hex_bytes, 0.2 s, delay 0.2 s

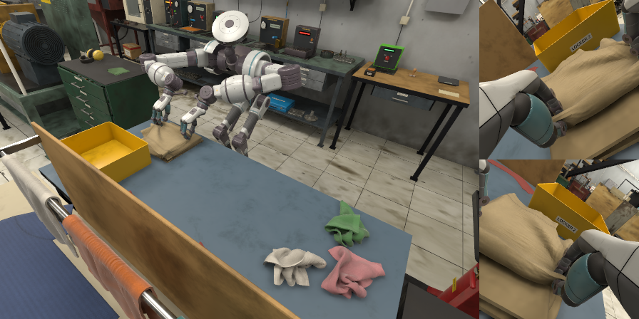R -428 768 1333, -7 99 -11, -56 -13 -82, 3, tips 24 51 150, 30 73 153, 6 74 153. L -248 768 1206, -8 99 -10, 64 13 76, 5, tips 23 -48 150, 30 -73 154, 6 -74 153. Base. Camera 825, 3 61 79, 100 -5 0

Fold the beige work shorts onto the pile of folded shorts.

80281A806800800800FFF80180D7FC8008008007FD7F27F87FE7EA806800800800FFF8027EF7F77FE80F7F6800800800800800800
